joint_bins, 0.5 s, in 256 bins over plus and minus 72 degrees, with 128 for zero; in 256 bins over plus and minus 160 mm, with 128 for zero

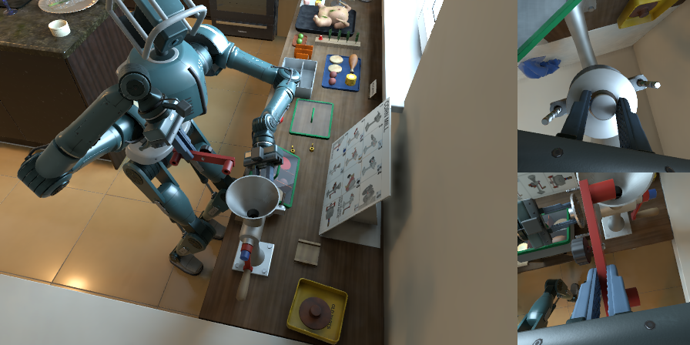R joints -14 107 66 116 -61 103 -147, 327 -316 384, 40 10 -91, 23 -97 -1, 10. L joints 74 12 -80 99 -140 31 6, 473 -205 194, 38 -88 -29, 84 21 50, 31. Torso joints 368. Base. Camera 734 -789 1020, -27 58 -76, 90 43 0

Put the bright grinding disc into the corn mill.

128 128 128 128 128 128 128 0 127 127 128 126 127 127 127 0 128 128 128 128
